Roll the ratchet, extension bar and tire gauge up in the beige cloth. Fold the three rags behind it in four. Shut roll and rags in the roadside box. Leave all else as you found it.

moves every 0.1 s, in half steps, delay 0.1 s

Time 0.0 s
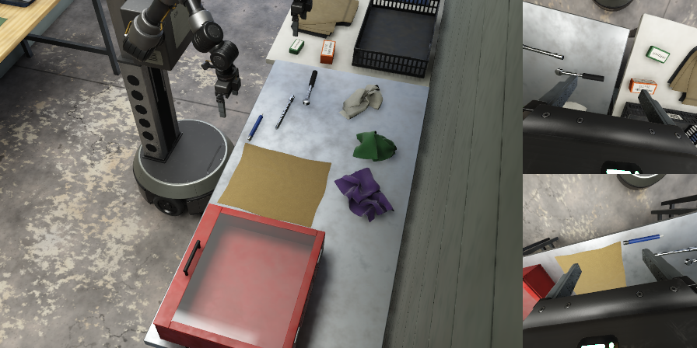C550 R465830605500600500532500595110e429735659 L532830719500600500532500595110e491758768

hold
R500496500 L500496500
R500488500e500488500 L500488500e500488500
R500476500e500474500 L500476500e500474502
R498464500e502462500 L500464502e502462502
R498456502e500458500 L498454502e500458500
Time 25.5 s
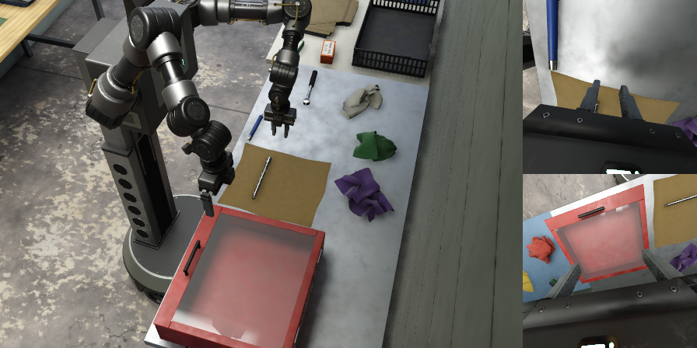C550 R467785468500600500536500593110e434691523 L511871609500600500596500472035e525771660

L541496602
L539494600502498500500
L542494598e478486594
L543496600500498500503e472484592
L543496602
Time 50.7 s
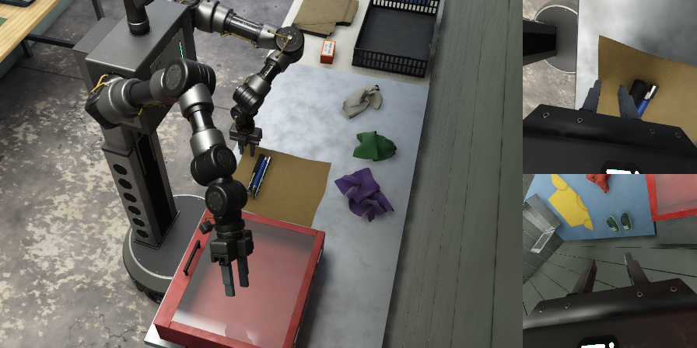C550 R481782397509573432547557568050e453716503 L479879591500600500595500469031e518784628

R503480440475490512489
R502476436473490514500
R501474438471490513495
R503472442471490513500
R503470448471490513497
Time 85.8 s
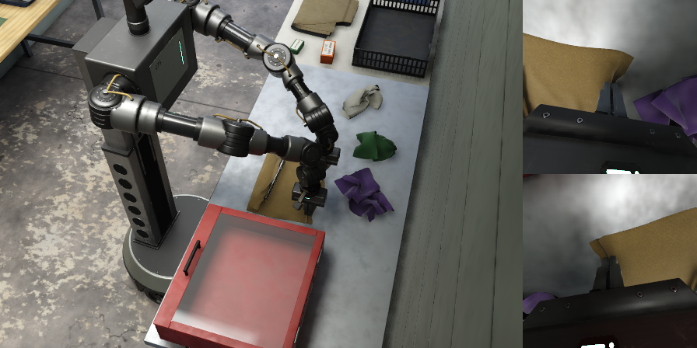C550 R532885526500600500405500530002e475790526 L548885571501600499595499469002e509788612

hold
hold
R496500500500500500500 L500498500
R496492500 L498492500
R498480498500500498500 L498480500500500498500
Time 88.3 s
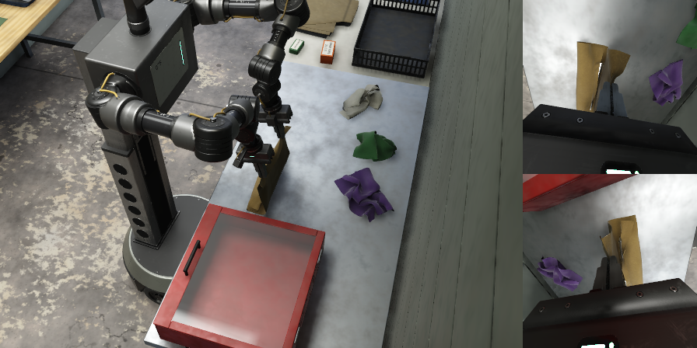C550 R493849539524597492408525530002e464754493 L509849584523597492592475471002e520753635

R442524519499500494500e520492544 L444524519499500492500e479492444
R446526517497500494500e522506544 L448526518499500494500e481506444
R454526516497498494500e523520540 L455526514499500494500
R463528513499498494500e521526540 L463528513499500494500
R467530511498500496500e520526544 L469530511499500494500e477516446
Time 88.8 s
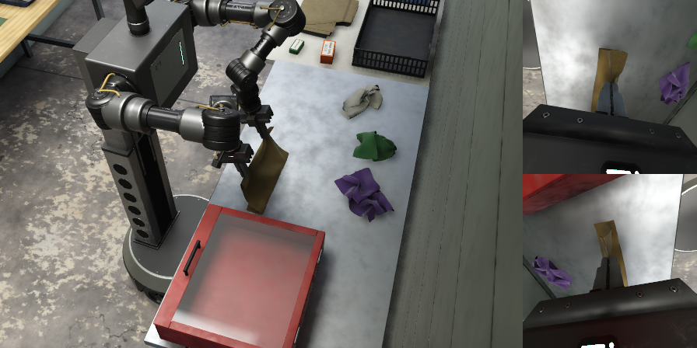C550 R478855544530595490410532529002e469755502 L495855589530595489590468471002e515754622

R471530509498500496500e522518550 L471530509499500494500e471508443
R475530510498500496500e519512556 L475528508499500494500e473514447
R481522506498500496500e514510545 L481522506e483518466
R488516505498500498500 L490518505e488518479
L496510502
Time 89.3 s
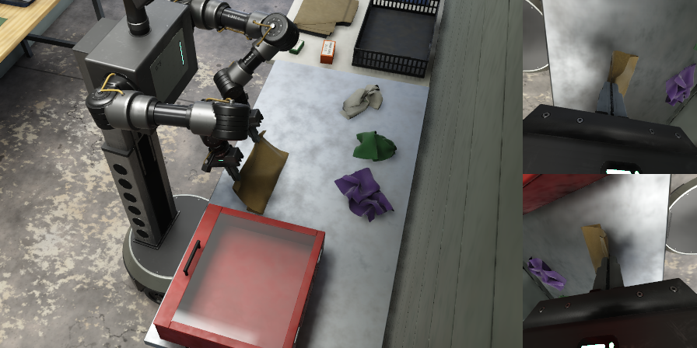C550 R471862546534593489411536528002e474760515 L488862591534593488589464472002e509758610

R500504500
R500500498
L500498500498500498500
hold
hold
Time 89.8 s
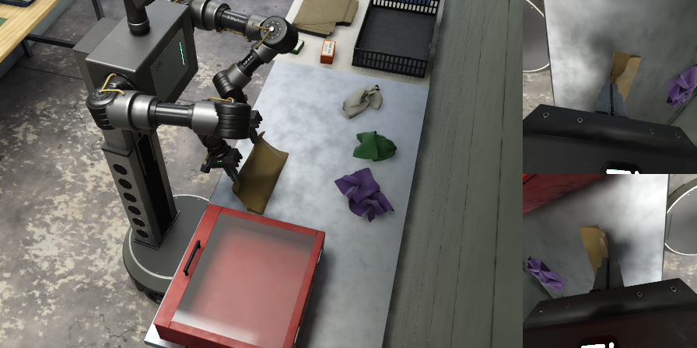C550 R471864547535593488411536528002e475761516 L488864591535593488589463472002e509759609

L500500500
R500502500 L498502500
R496506502500500498500 L494506501
R492512503 L492512503500500498500
R488516505498500498500 L488518505
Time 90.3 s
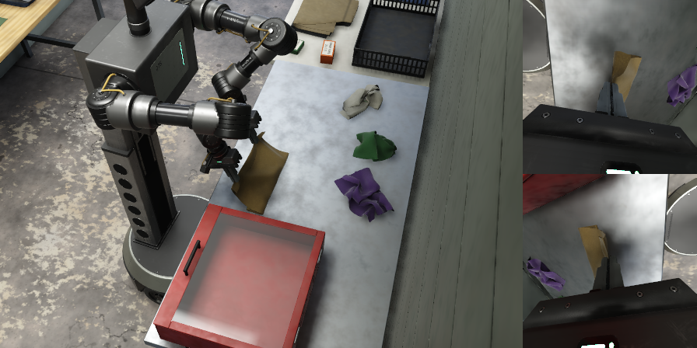C550 R470864547535593488411537528002e475762517 L487865592535593487588463472002e508760608

R486520505498500498500 L486520505498500498500
R486524505498500496500 L484524505498500496500
R486526505 L484524505
R488524505498500496500 L486524505500500496500
R490524503 L488524503498500496500
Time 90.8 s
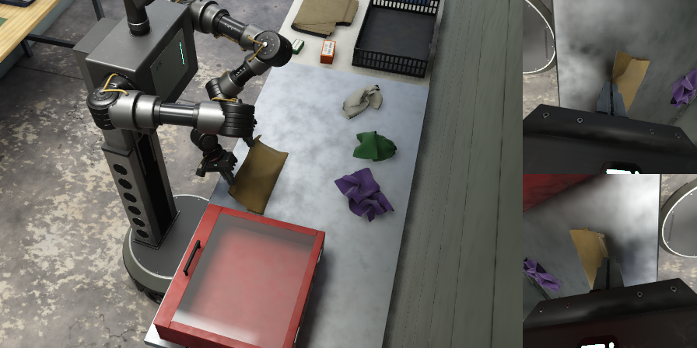C550 R467870548537592487412540528002e477769524 L483870593538592487587460472002e504767601

R500500500500500500500 L500500500500500500500
hold
hold
hold
hold
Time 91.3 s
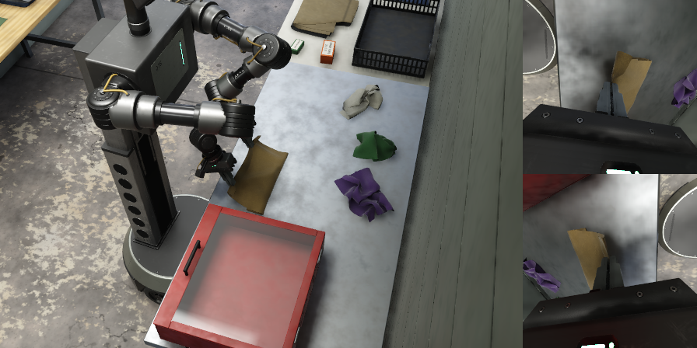C550 R467871548538592487413540528002e477771525 L483871593538592487587460472002e503769600

hold
hold
hold
R498506500501500506500 L498506502501500506500
R496512500503500512500 L496512502505500512500
R496518500505500516500 L496518502507500517500
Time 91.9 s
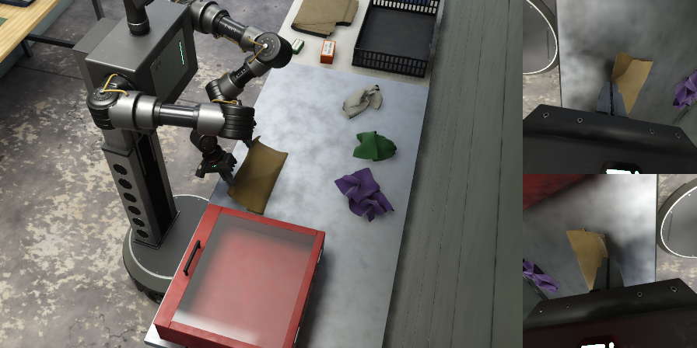C550 R466872548535593488412537528002e477771524 L482872593535593488588463472002e504769602

R496522502507500517500 L496522502505500516500
R496524502505500512500 L494522501503500512500
R496522502503500508500 L492522501501500508500
R496522502503500506500 L494522503501500506500
R496522500502500504500 L496524502502500504500
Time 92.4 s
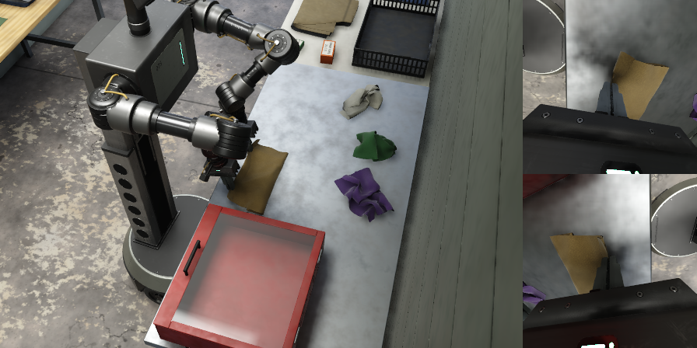C550 R465878548524597491408526529002e474775511 L481878594525596491592474471002e511773611

R500522498 L500522500
R504520498 L504518498
R504514498 L504514500
R502508500e495516490 L502510500e505520512
R500504500e493516489 Le505516510
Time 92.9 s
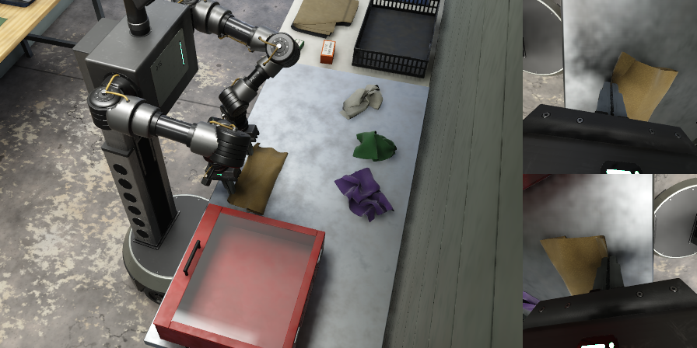C550 R466883548523597492408525529002e472780508 L482883594523597492592475470002e512778614

R500502500e499506494
L500500500
hold
L500500500
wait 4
R500500500502500502506 L500500500502500502510
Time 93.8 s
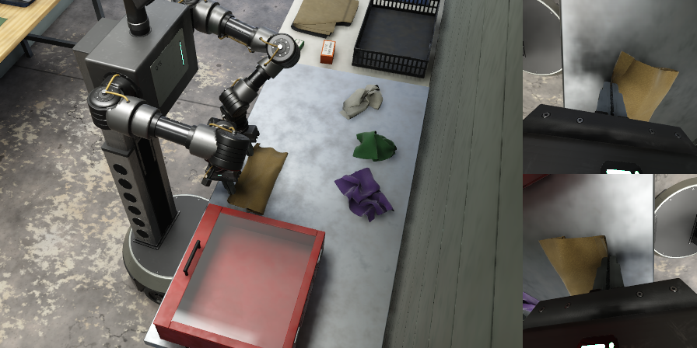C550 R466883548523597492408525529002e472782507 L482883593523597492592475470002e513780615

R500498500502500504514 L500498500502500504514
R500496500501500506500 L500496500501500506500
R502496500503500508515 L500496500501500508512
R502494500503500508500 L502494498503500508500
R504494498503500508510 L504494498503500508510
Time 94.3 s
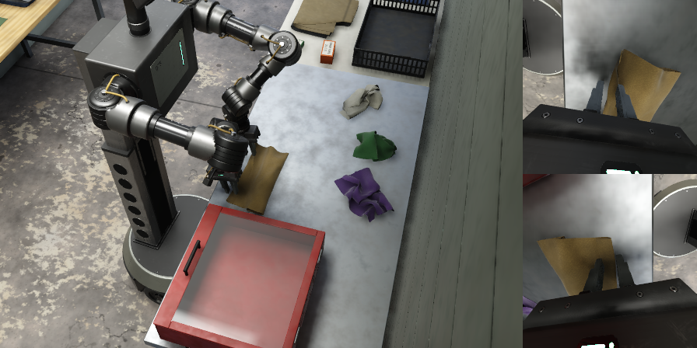C550 R466882548519598493407520530027e471781504 L482883593519598493593479470027e514779618

R506492497503500508500 L506494499503500510500
R508492497503500508509 L510492499503500510509
R510492497503500508500 L510490497501500508500
R510490499501500508504 L510490495501500506504
R508490497501500506500 L508492497501500506500
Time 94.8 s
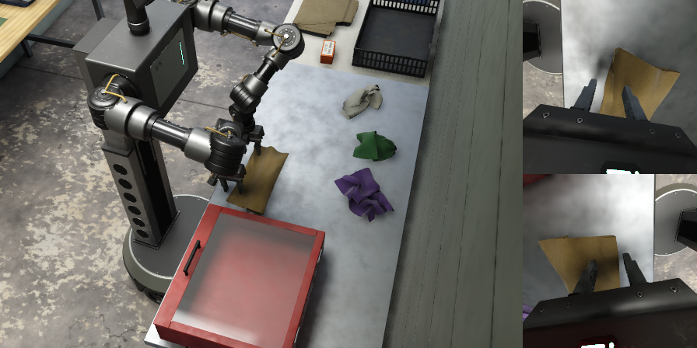C550 R468881548511599496405512530046e469778500 L484881593511599496595488470046e517777624

R506494497 L506494499502500504500
hold
hold
hold
R508500501502500502489 L505500490500500502489
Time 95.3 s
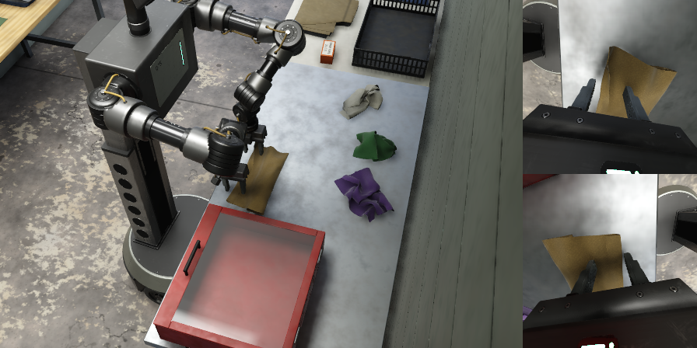C550 R469879547509600497405509530050e468776498 L485879592508600497595491470050e518775626

R518500500501500506470 L512500481502500504470
R526500496501500506500 L521500472503500506500
R528500496503500508460 L521500470503500508468
R524500496503500508460 L518498474501500508500
R518500498503500508460 L512500481501500508500e498494496
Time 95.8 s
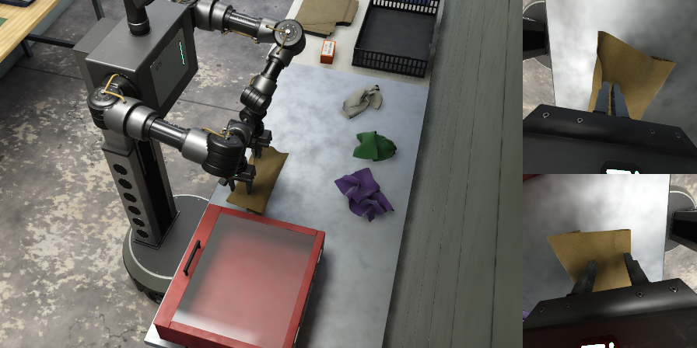C550 R475879546503600499405503530046e468776497 L489879586503600499595497469000e518775626

R508508499502500504461 L507508493
R502516500 L504516498
R500520500 L500520500
R500520500 L500520500
R500516500 L500516500
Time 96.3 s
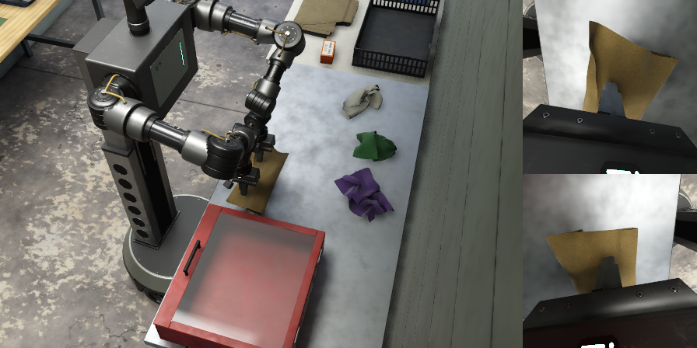C550 R477883546500600500405500530000e467778497 L490883585500600500595499469000e518776625

R500510500 L500512500
R498506500 L498508500
R498504502
R494502501 L494502501
R490500503 L490500505
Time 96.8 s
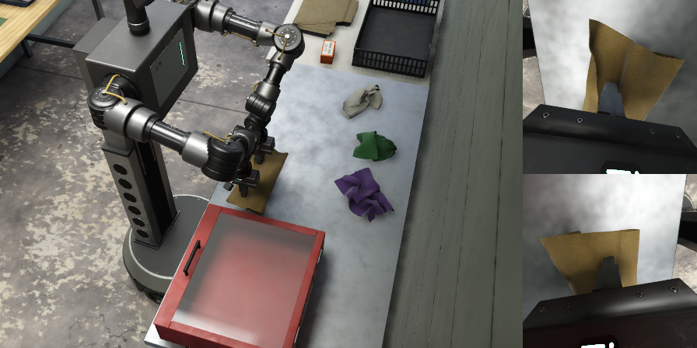C550 R476885546500600500405500530000e467780497 L490885585501600499595499469000e518779625

R486500505 L485500507
R481500506e503496506 L481500506
R479500508 L479500506
R479498506 L479500506
R479500506500500502500 L479500506
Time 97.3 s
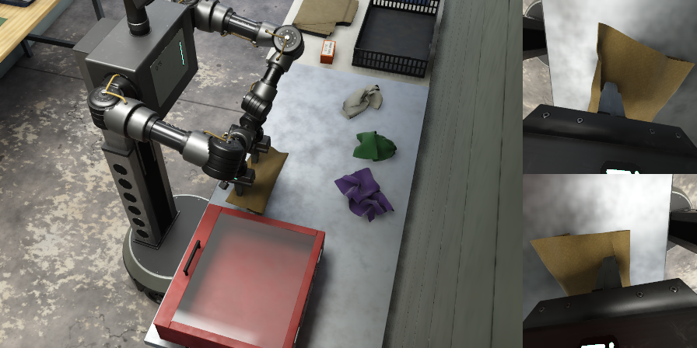C550 R472885548501600500405501530000e468780498 L486885586501600499595499469000e517779625

R479500506 L479500506
R479500508 L481500506
R479500508 L481500508
R479500508 L479500508
R479500506 L479500506
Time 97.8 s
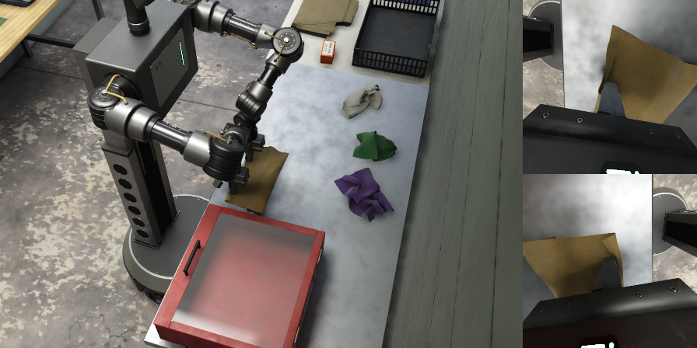C550 R467885550500600500405500530000e468781499 L481885588501600499595499469000e517781623

R479500506 L479500506
R481500506 L479500506
R481500506 L481500506
R484500505 L483500507
R486500505 L486500505
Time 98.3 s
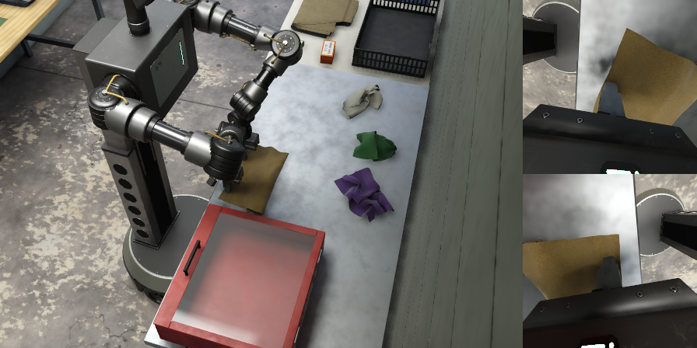C550 R462885551500600500405500530000e468783500 L476885590501600499595499469000e516782622

R490498503 L490498503e497496492
R496486502 L494484501e499482492
R502472500500500500520 L500472500502500500520
R508470499 L504470498
R514474497500500500540 L510476497500500500540
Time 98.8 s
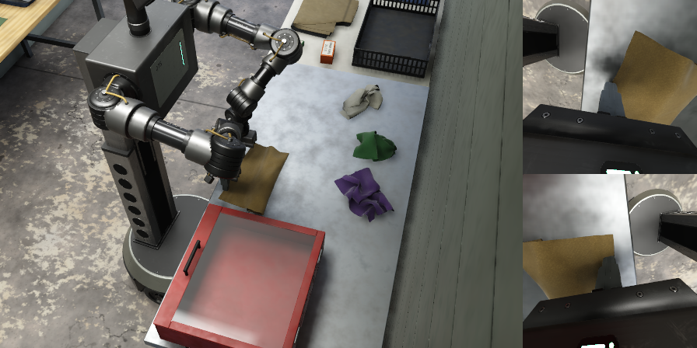C550 R460881552500600500405500530002e469781500 L474881590501600500595499469000e515779620

R522480496500500500533 L521480494500500502536
R533482495500500500540 L533482491500500500540
R543480492 L541480488500500500529
R549478490500500500529e500466498 L547478486500500500532
R551480490e500468498 L550478484
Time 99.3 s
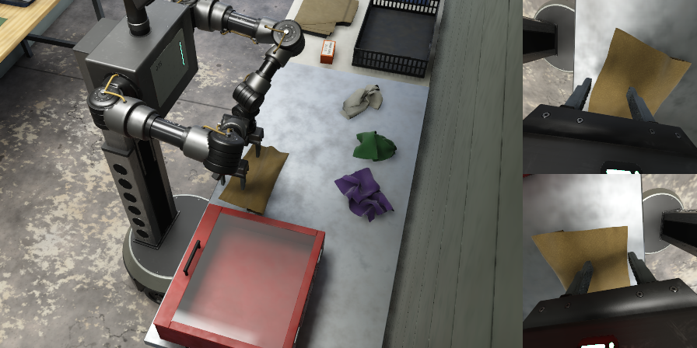C550 R468876550500600500405500530070e469775499 L481876588500600500595500469071e517774623

R549482492500500500513 L547482486500500500512
R541484496 L539486489
R528490496 L527490492
R514494497
L504498498
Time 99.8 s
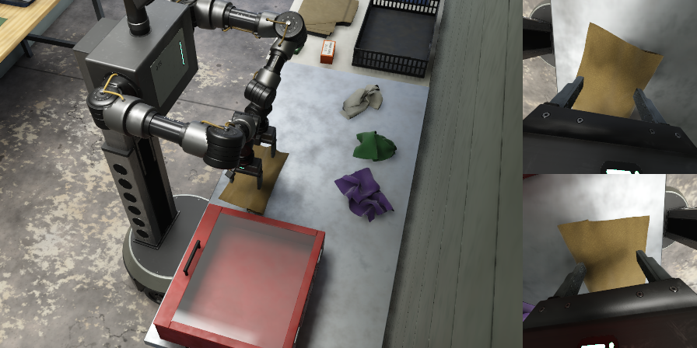C550 R479872548500600500405500530090e469769498 L491872585500600500595500469090e519769627

hold
hold
R514502497502500498500 L513502491496500502500
R533504493506502497497 L530504483492500503500
R551510490512502495500 L544510474488500503500e510506525
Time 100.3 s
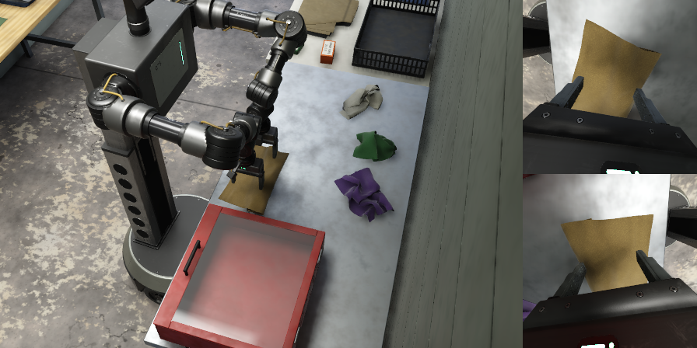C550 R481872548501600501405500530090e468769498 L493872584499600498595500469090e519769628

R557516489516502495500e490510479 L549516470486502505500e510510527
R543524490514502495500e484526473 L540522475486502505500
R525528494512500495500e486532477 L521528486488502503500
R508530499e491530487 L507530495
R504526500 L502526498
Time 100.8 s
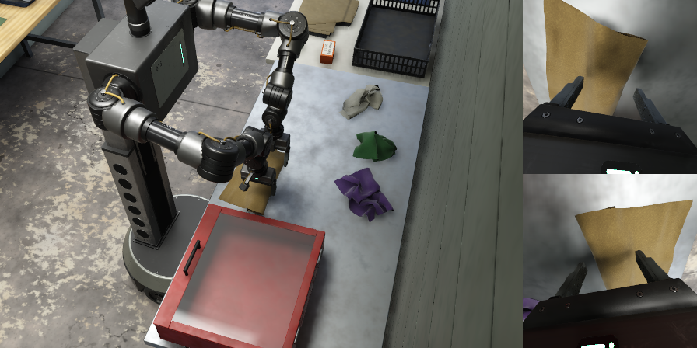C550 R491878546504599513405500531087e465774492 L503878578496599487595500468090e521773634

R500526502 L500526500
R500524500 L500524500
R500518500 L500520500
R500512500 L500512500
R498506500
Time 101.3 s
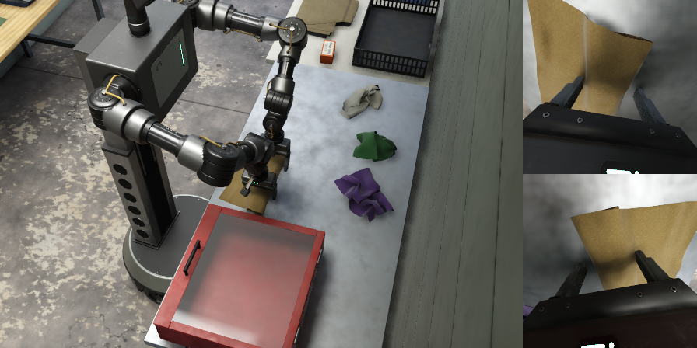C550 R492884546504599513405500531087e465779492 L503884578496599487595500468090e521778634

L498502500
hold
hold
R500500500500502500497 L500500500500500502497
hold
